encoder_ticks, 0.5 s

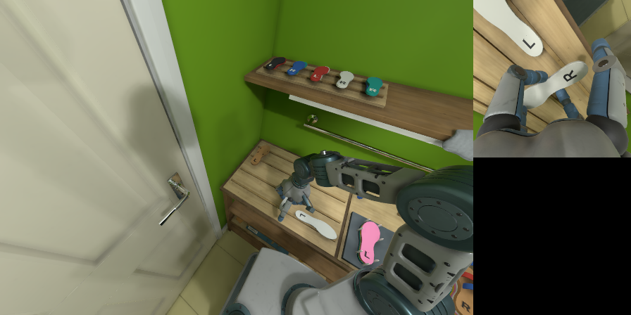R joints 38 -94 18 119 2 42 -37, 389 180 833, 4 0 -100, -4 100 0, 29, tips 0 -24 155, 98 0 156, 0 24 156, -98 0 155. Torso joints 528. Base. Camera 4 206 1495, 53 35 -77, 55 -83 0
2476,973,2249,3403,2076,2522,1625,29,0,-24,155,98,0,156,0,24,156,-98,0,155,528,0,0,2048

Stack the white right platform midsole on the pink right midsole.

2634,991,2109,3565,2085,2490,1448,14,0,-16,152,98,0,156,0,11,149,-98,0,155,528,0,0,2048
